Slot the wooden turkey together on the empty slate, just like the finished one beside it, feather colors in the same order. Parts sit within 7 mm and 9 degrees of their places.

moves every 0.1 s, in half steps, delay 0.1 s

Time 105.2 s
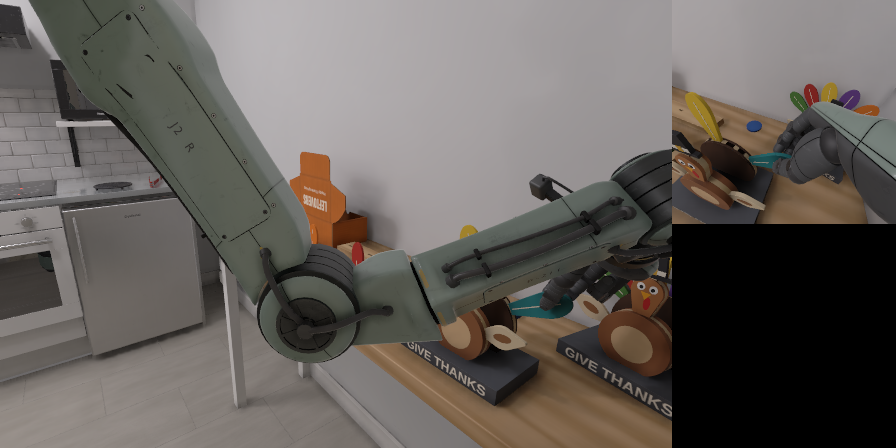C517 R584569375477589538580496560008t519543649i531570650m509569650r486552568e495550336

Rr501497508
Rr500499506
Rr500500504
R503494494
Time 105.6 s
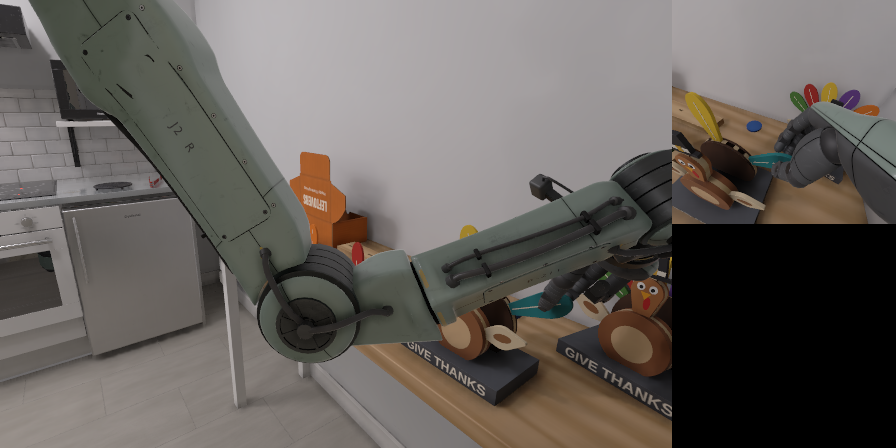C517 R584569375477589538580496560016t519539649i531574650m509574650r487549577e495550336

R510482485
R518470476
R521466472
R516464478
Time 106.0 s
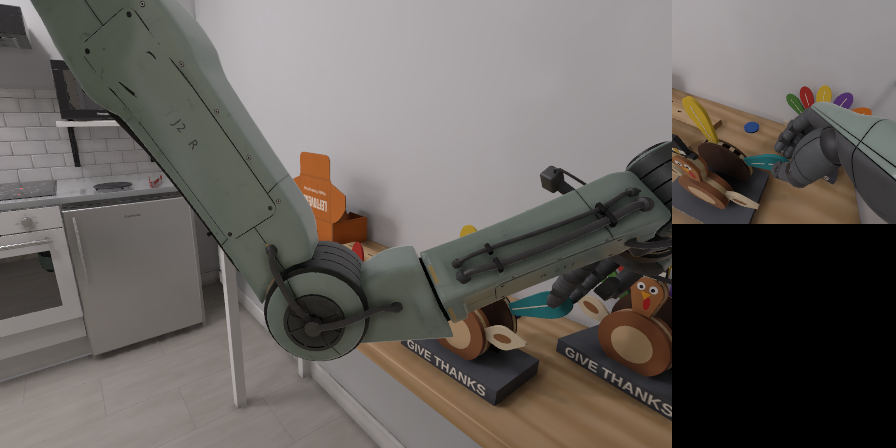C517 R587564371477589538580495560016t519539649i531574650m509574650r487549579e499547334

R503458494
R490448515498500498500
R474438539
R460438559498500498500
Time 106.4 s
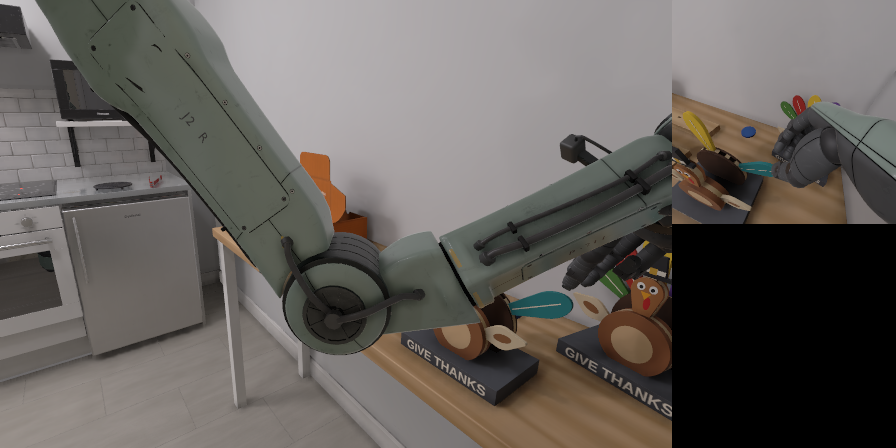C517 R587556370477590538580495560016t519539649i531574650m509574650r487549579e502545334

R451448572496500498500
R444460580496498498500
R443472585496498498500
R441484587496500498500
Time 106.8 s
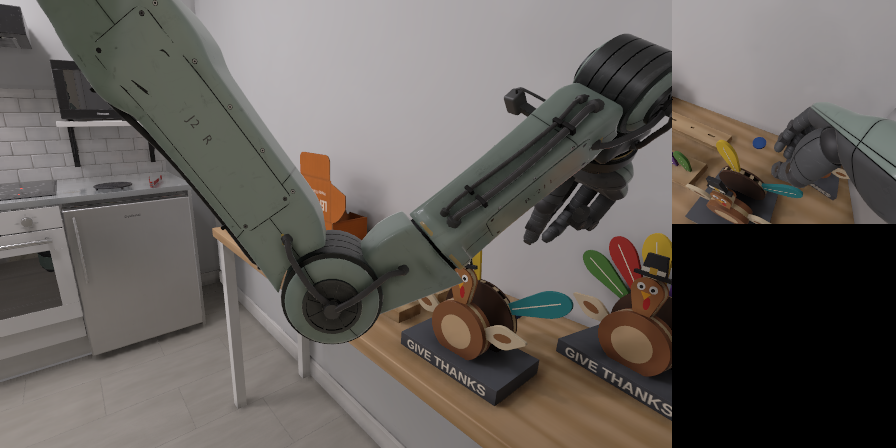C517 R575543387479592535580496560016t519539649i531574650m509574650r487549579e498548343

R441490589496500498500
R439496587
R439500587498500498500
R439506587496500498500
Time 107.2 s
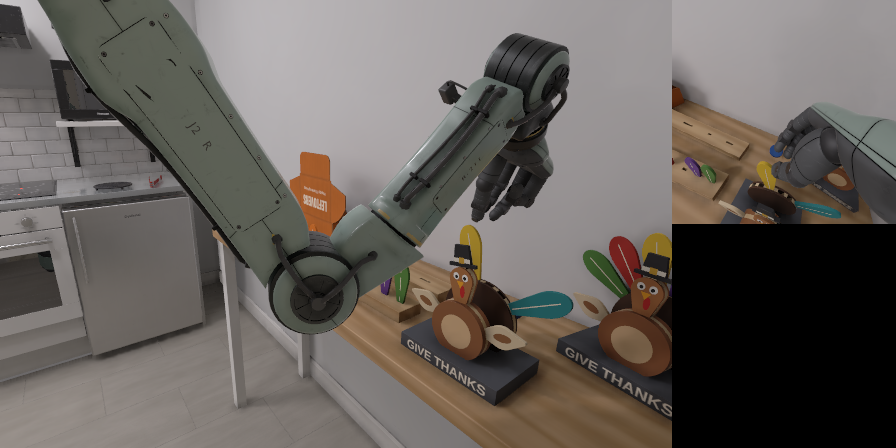C517 R563541404480593532580496560016t519539649i531574650m509574650r487549579e492550350

R439508585496500498500
R439512585496500498500
R439512585496500498500
R437514585496500498500
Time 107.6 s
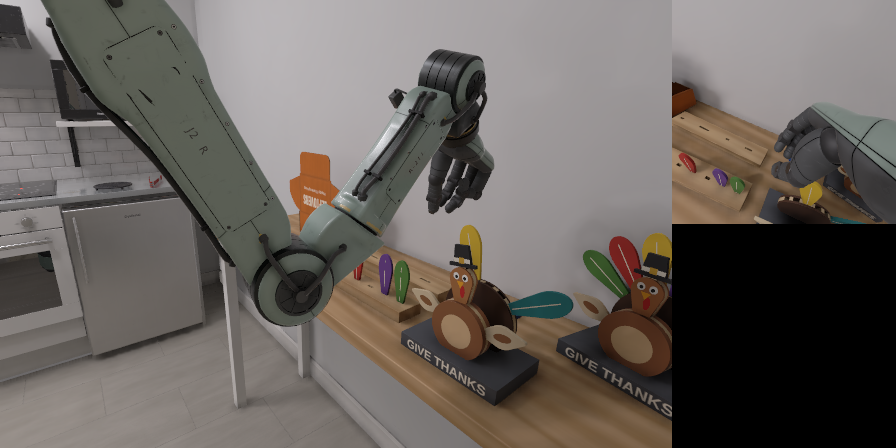C517 R548544425482594528580497559016t519539649i531574650m509574650r487549579e482553360

R437516585498500498500
R439516585498500498500
R438518583496500498500
R437518583496500498500
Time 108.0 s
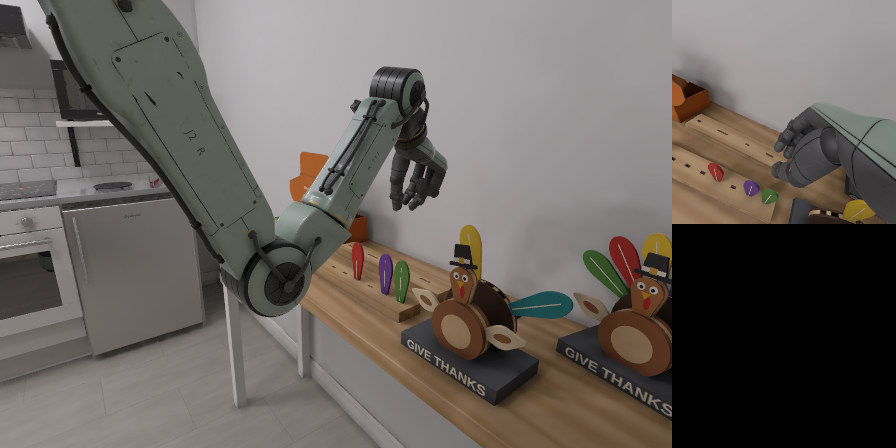C517 R536547441484595525580498559016t519539649i531574650m509574650r487549579e476554366

R437520583496500496500
R436520581
R436522581498500498500
R438522581496500498500
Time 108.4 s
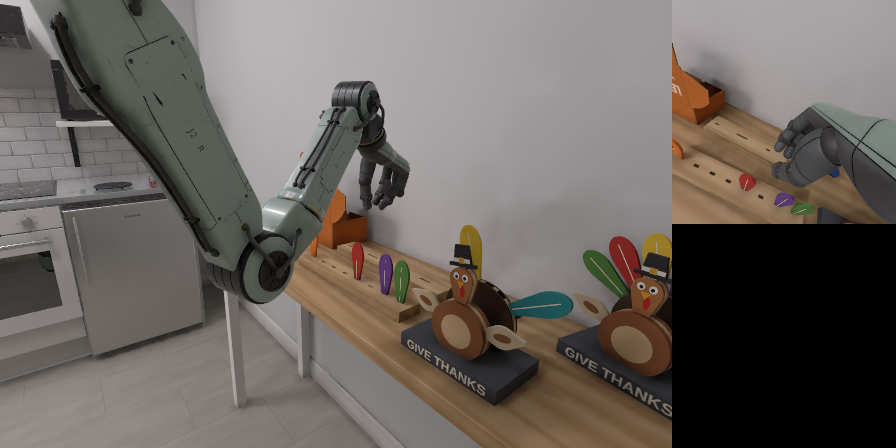C517 R521551459485596522580499559016t519539649i531574650m509574650r487549579e470554373

R438524581496500498500
R436526581498500496500
R436528579498500496500
R436530579496500498500
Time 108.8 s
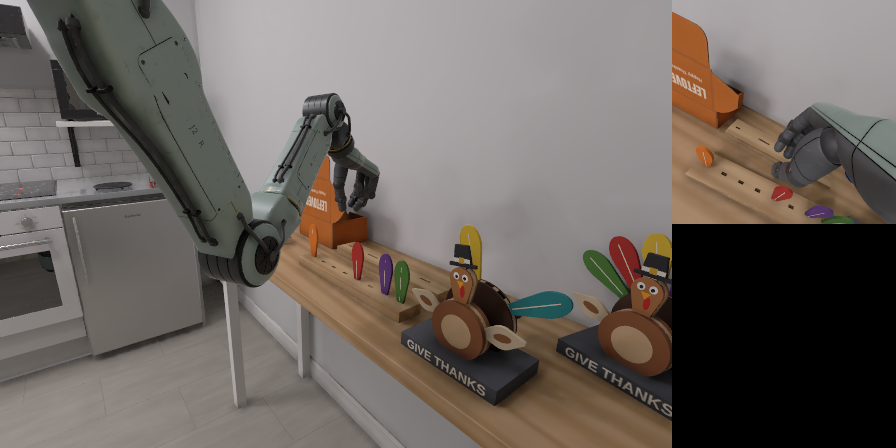C517 R507557477487597518581499559016t519539649i531574650m509574650r487549579e464552381

R438534577496500498500
R442538575498500498500
R447542570498500498500
R456540555
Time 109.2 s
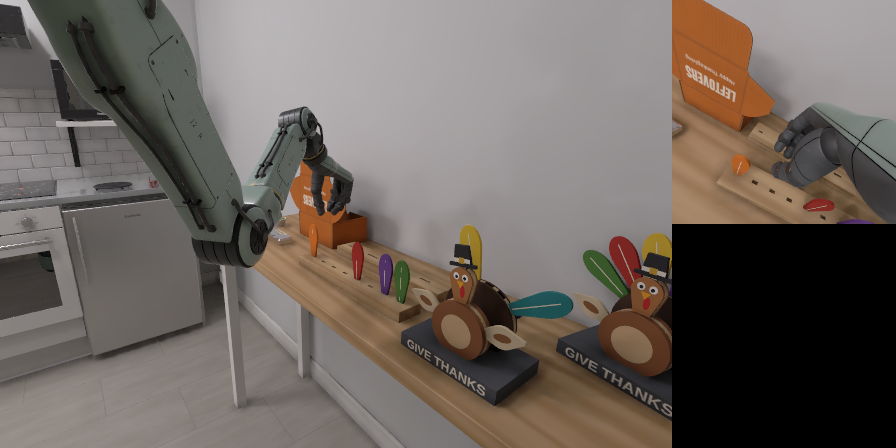C517 R493565494489598515581500559016t519539649i531574650m509574650r487549579e458548390

R470536537
R486526520
R497512506
hold
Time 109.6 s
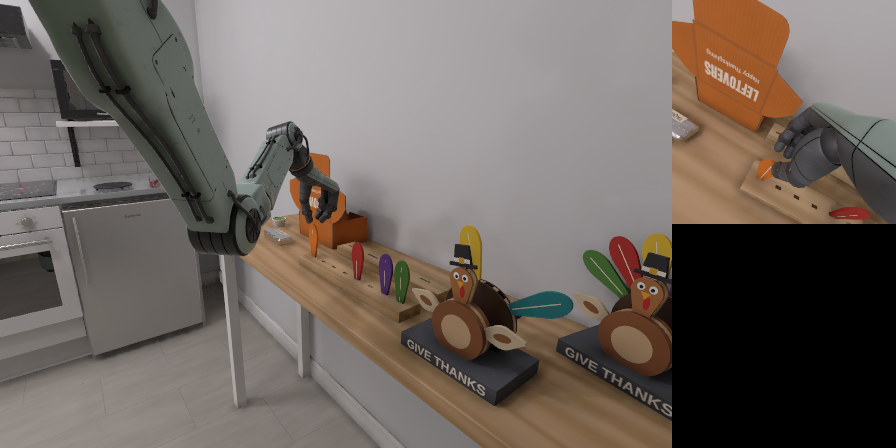C517 R486572503489598514580500559016t519539649i531574650m509574650r487549579e455546394

hold
hold
R500510498
R498522498
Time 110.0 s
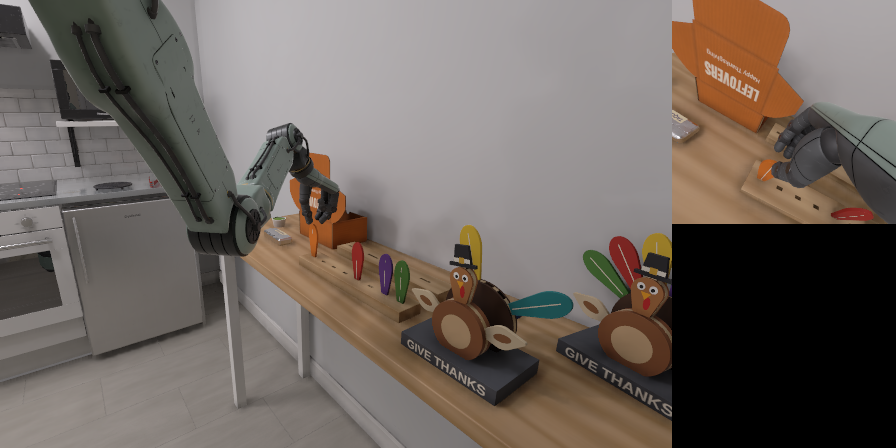C517 R486573504489598514580500559016t519539649i531574650m509574650r487549579e455546394

R498532500
R498536502
R498534502
R498526502
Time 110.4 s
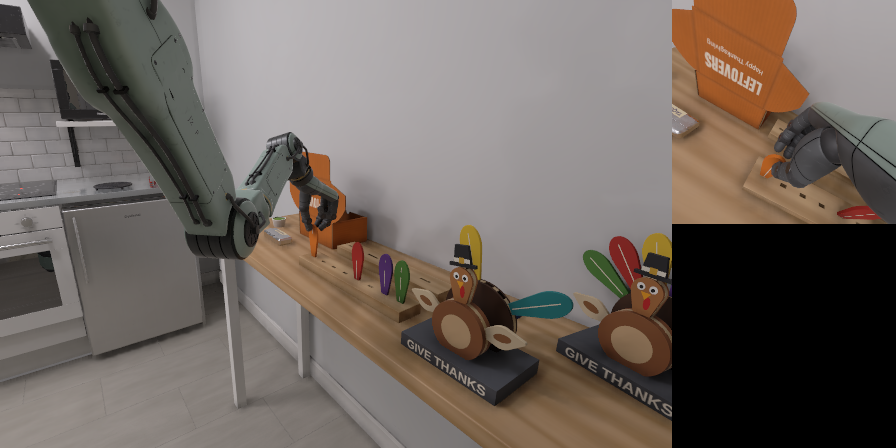C517 R486579504489598514580500559016t519539649i531574650m509574650r487549579e455547393

R500514500
hold
R500500500
Rt500503500i500497500m499497500
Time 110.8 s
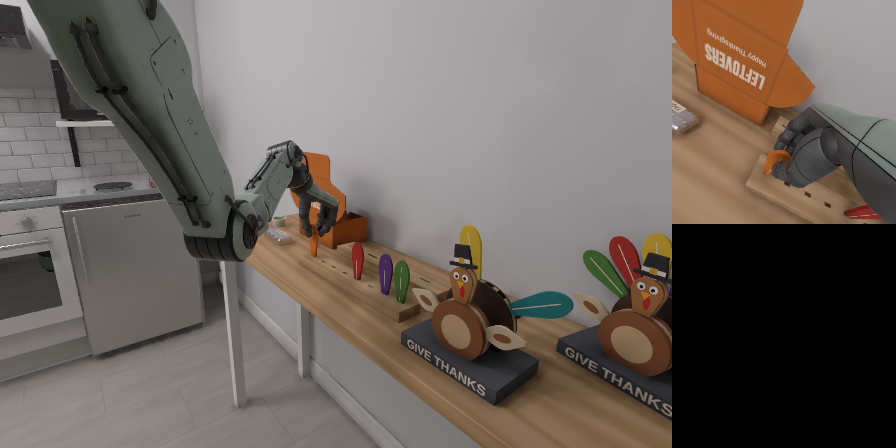C517 R486583504489598514580500559016t519539649i531574650m509574650r487549579e455547392

Rt500507500i500494500m499494500
hold
Rt500506499i500494499m500494499
Rt500506499i500494499m500494499
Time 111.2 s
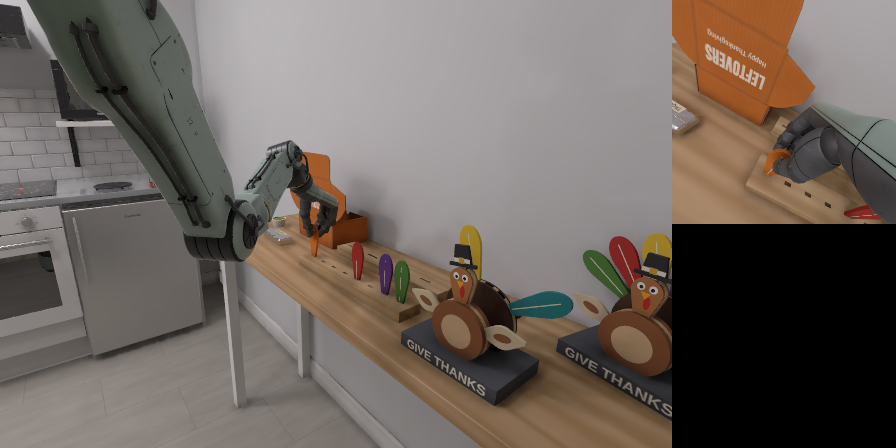C517 R485583504489598514580500559005t520544649i531569650m508569650r487549579e455547392

Rt500501500i500496500m500497500
Rt500505498i499499499m500499499
Rt501510497i499498499m500498498r500500497
Rt501513495i499497498m500496497
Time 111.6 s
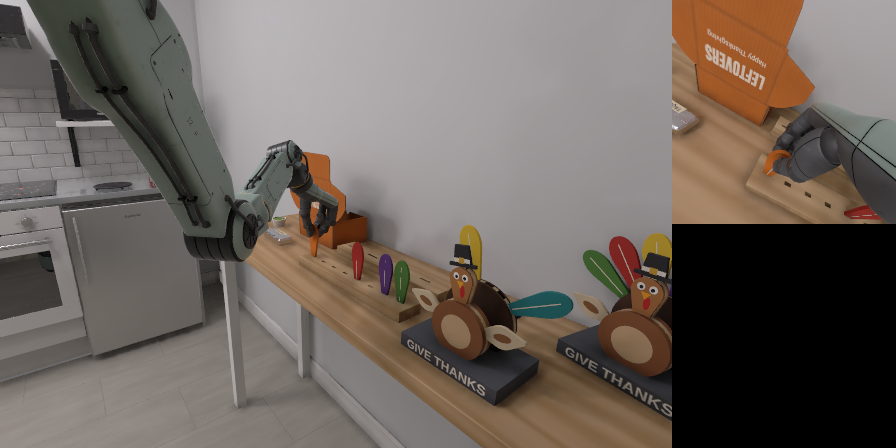C517 R485583504489598514580500559003t519545649i531567650m508567650r487549579e455547392

Rt501511496r500500496
Rt501510497i499495498m500495498r500500497
Rr500500497
Rr500500497
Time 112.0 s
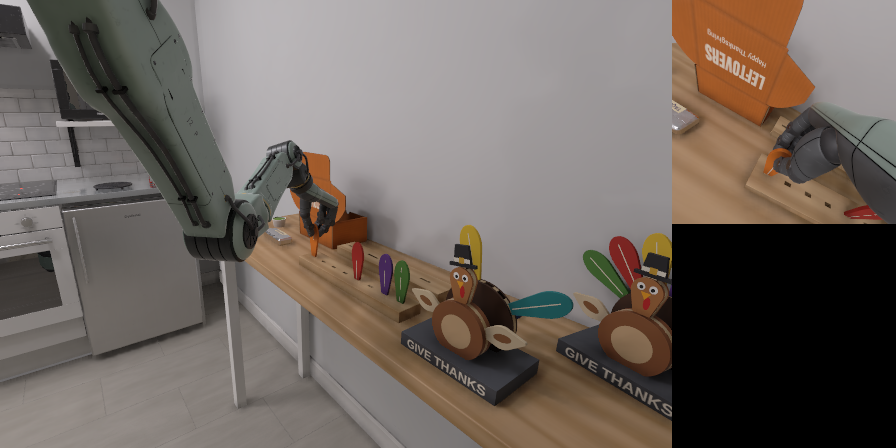C517 R485583504489598514580500559002t520546648i531567650m509567650r487549574e455547392

R500498500
R500484500r500501497
R500468500
R502460498r500501497
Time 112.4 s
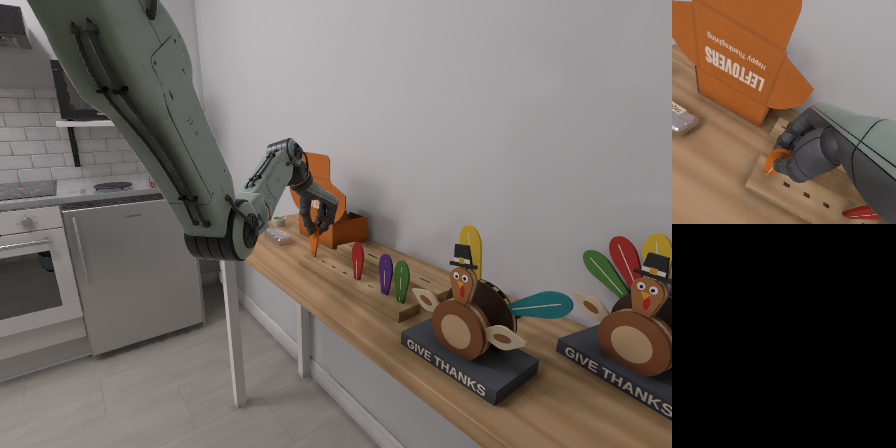C517 R486579504489598514580500559002t520546649i531567650m509567650r487550571e455547393

R505456493
R522452480r500501498
R542452463502500502500
R559456445504500504500
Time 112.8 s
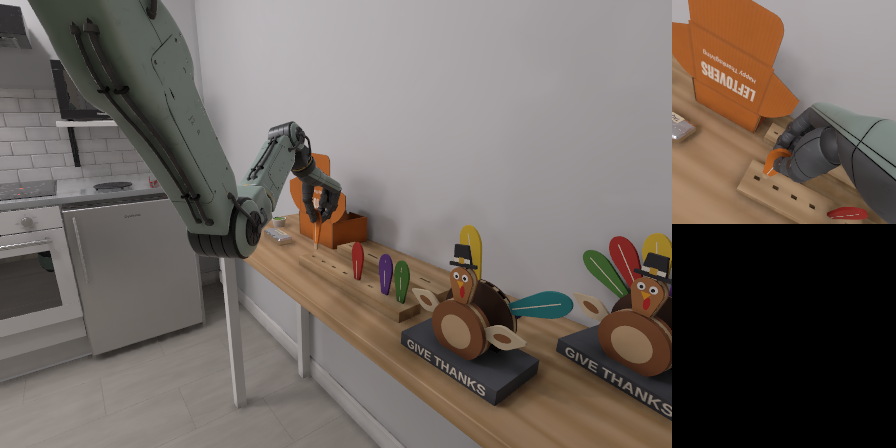C517 R489570501489598515581500559002t520546649i531567650m509567650r487551569e456547393

R567460432507500505500
R573466428509500507500
R573472426509500507500
R572476424509502507500
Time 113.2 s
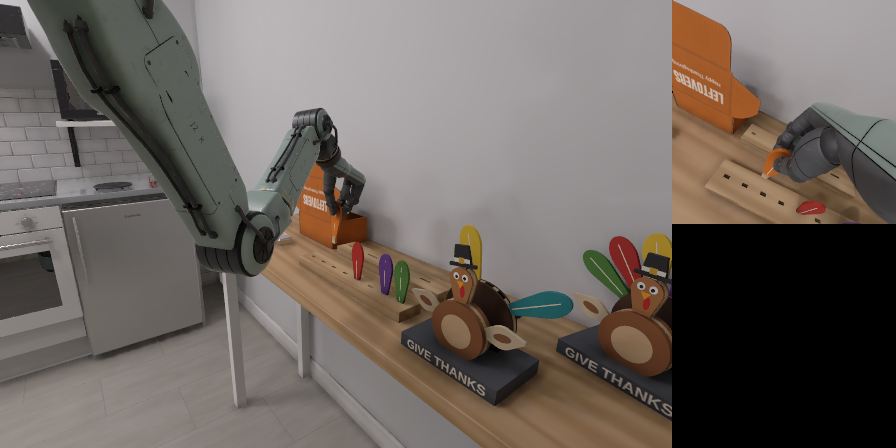C517 R504562487485597521581500559002t520546649i531567650m509567650r487551568e462550385

R572478424509502505500
R572478424509500505500
R572478422509500507500
R570480422509500507500
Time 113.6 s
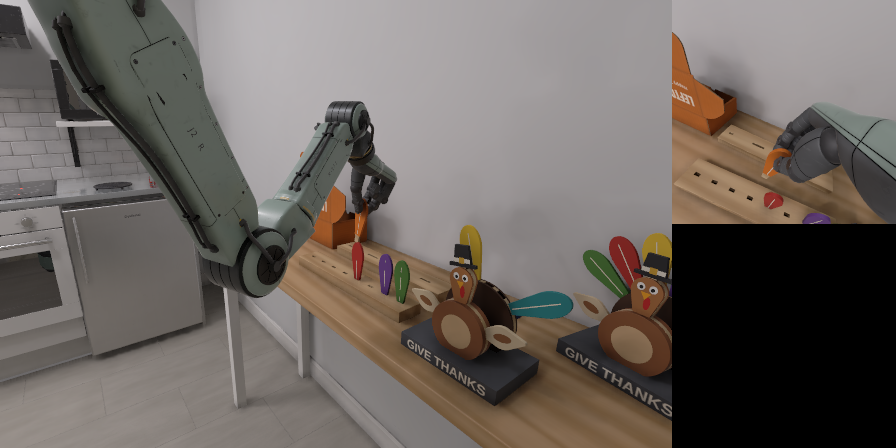C517 R520557470481594528581499559002t520546649i531567650m509567650r487551568e468553375

R570480422509500505500
R570480420509500505500
R570482420509500507500
R568480420509502507500
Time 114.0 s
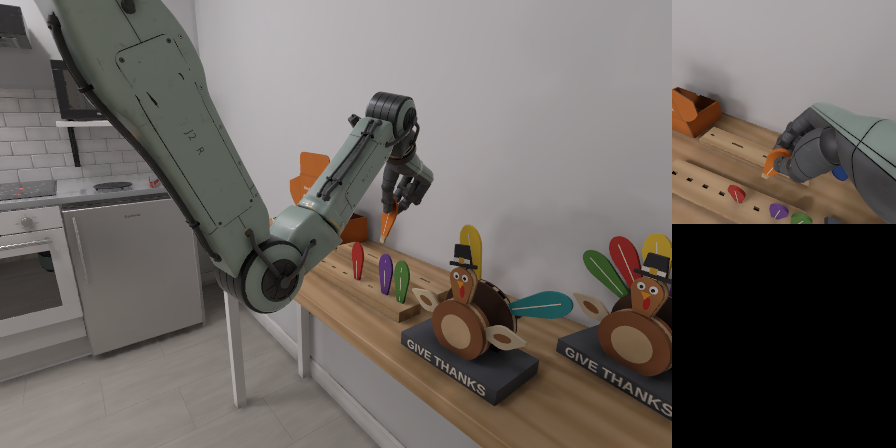C517 R535552453476591535581498559002t520546649i531567650m509567650r487551568e475554367

R568480418509502505500
R568480418507500505500
R566480419507500507500
R565480417509500507500
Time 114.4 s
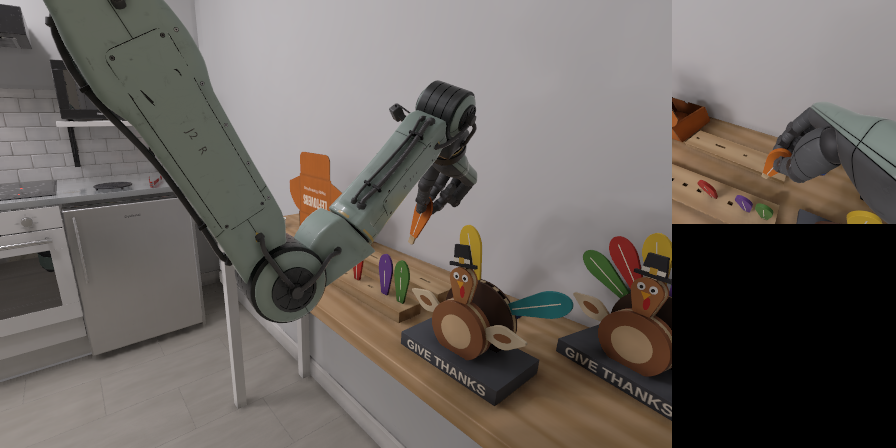C517 R552547433471586542581499558002t520546649i531567650m509567650r487551568e485552358

R565482417509500505500
R563480415509500505500
R559482413509500505500
R559486413509502505500t502510497m499494497r500501499
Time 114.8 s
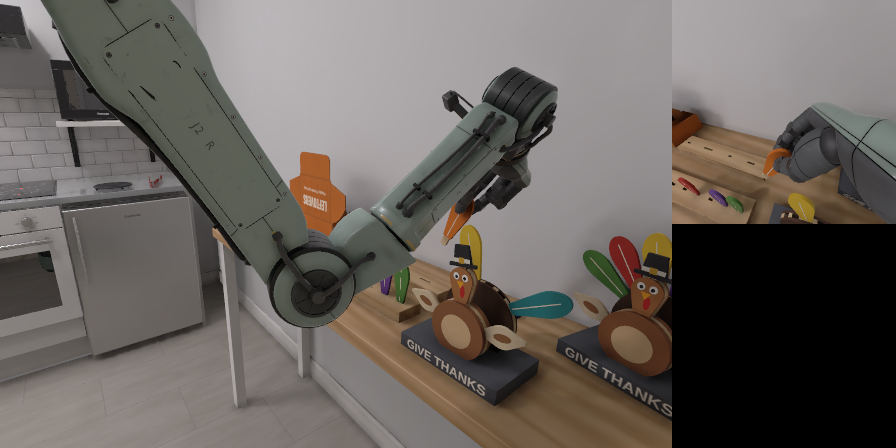C517 R565543416468582547581498558002t520546649i531567650m509567650r487551568e492550353

R557490411509502507500
R554494408509500507500
R550500406509500505500
R540514405507500505500
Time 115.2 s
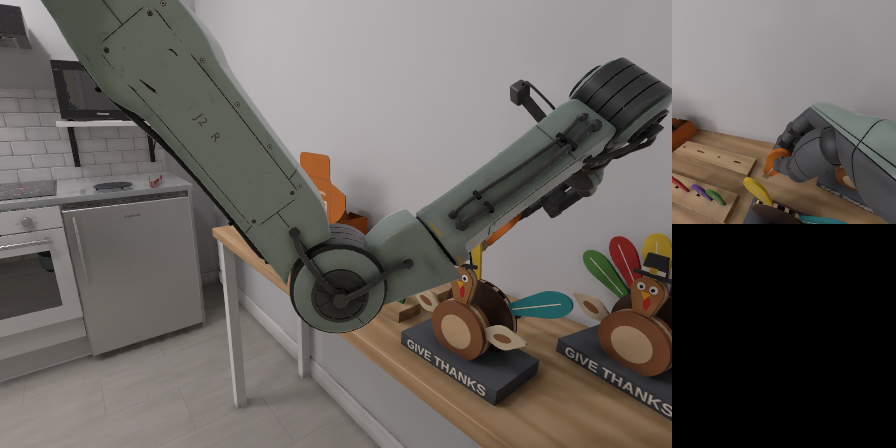C517 R577541397464577553582498558002t520546649i531567650m508567650r487552567e501546343

R530528408507500505500
R514542428504502504500
R499552452502502502500
R490546481
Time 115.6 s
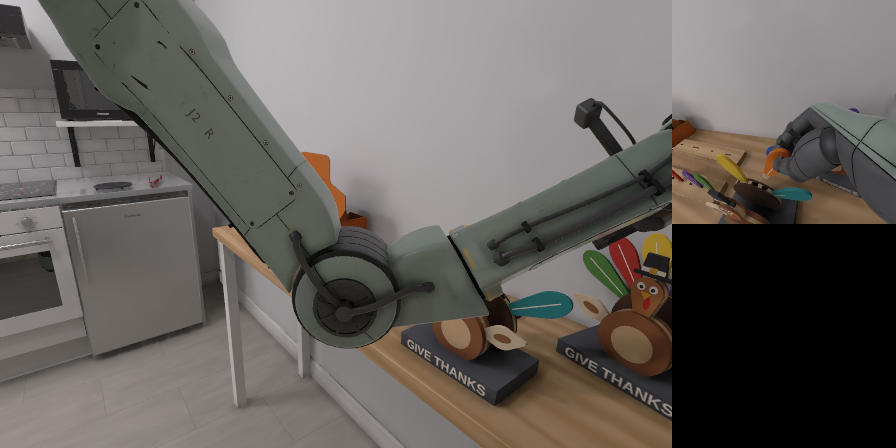C517 R582548379462573557582498557002t520546649i531567650m508567650r487552567e504544334

R490530501
R493516507
hold
hold
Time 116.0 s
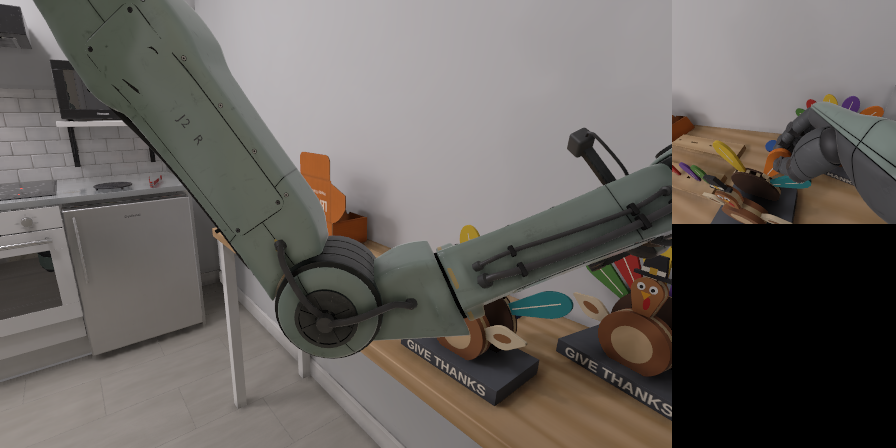C517 R581554378462573557582498557002t520546649i531567650m508567650r487552567e500546333

hold
R498504504502498500500
R495510509504496500500
R493514509
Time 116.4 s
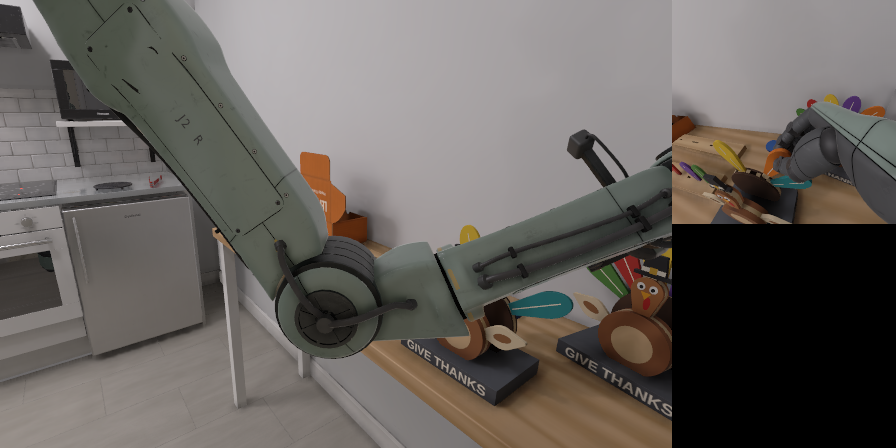C517 R580554379462572557581497558002t520546649i531567650m508567650r487552567e500546333

R493516509
R493520511
R491522511500500498500
R493514507
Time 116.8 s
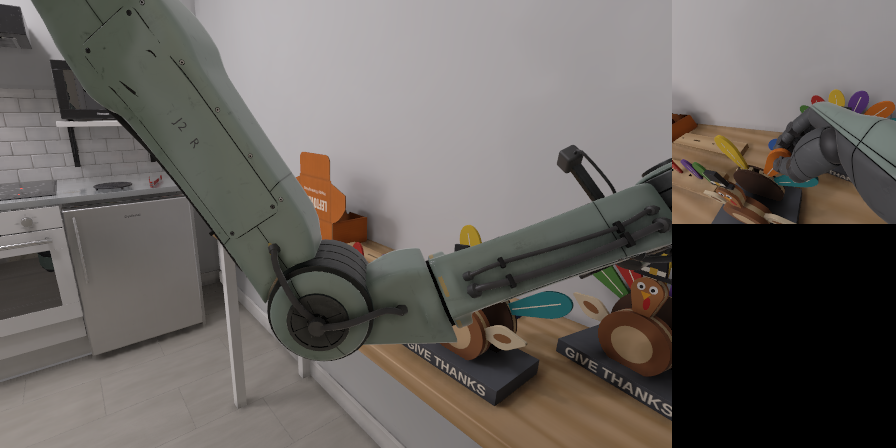C517 R579559381461572557581496559002t520546649i531567650m508567650r487552567e497548335

hold
hold
hold
Rt501505498i499498499m500497499
R500500500t500501500i500499500m500499500
